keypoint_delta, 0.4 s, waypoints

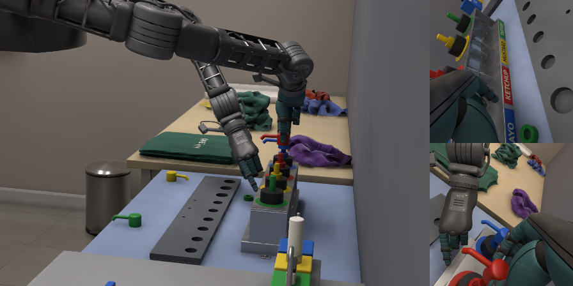R 185 350 1581, 0 100 0, 14 0 99, 22, tips 15 28 124, 24 66 125, 6 65 125, -11 42 56. L 117 505 1693, 36 93 6, -19 1 98, 71, tips 15 12 123, 16 -105 124, 6 -43 77, -10 -40 66. Base. Camera 559, 1 23 97, 100 -4 0

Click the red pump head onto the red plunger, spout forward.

R500502496501501519495500490t501513497i499492498m500493498r500500500 L500500500504500480497500519t500485501i499511502m501500497r500500499 B500500500
